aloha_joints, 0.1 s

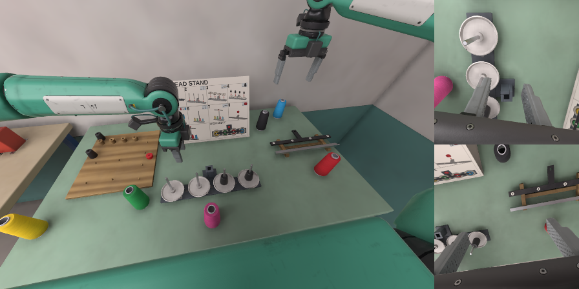R joints 131 51 -115 91 115 -98 36, 585 -352 1102, 0 0 -100, 0 -100 0, 110. L joints 106 29 -99 118 -78 83 -13, 458 59 933, 1 -1 -100, 98 -17 1, 44. Torso joints 527. Base. Camera 133 -14 1317, 66 -11 -74, -16 -99 0
[1.852, 0.511, -1.719, 2.064, -1.367, 1.440, -0.224, 0.40, 2.292, 0.896, -2.015, 1.593, 2.003, -1.703, 0.627, 1.00, 0.527, 0.000, 0.000, 0.000]

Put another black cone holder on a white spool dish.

[1.861, 0.636, -1.739, 2.057, -1.370, 1.467, -0.340, 0.40, 2.291, 0.896, -2.015, 1.594, 2.002, -1.703, 0.628, 1.00, 0.528, 0.000, 0.000, 0.000]
